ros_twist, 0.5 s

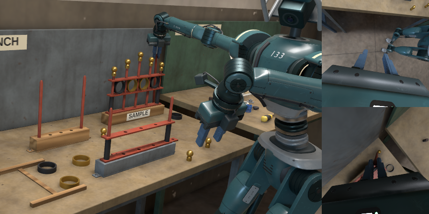R 219 -860 295, -8 -34 -94, -100 -2 10, 11. L 457 339 324, -2 -46 -89, -96 -24 14, 44. Base. Camera 930 1263 700, -33 -90 -29, -95 30 12

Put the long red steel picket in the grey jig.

right_twist: {linear: {x: -0.019, y: -0.008, z: 0.002}, angular: {x: -0.05, y: -0.06, z: -0.28}}
right_gripper: {position: 0.000}
left_twist: {linear: {x: 0.000, y: 0.000, z: 0.000}, angular: {x: 0.00, y: 0.00, z: 0.00}}
left_gripper: {position: 0.044}
cmd_vel: {linear: {x: 0.000, y: 0.000}, angular: {z: 0.000}}
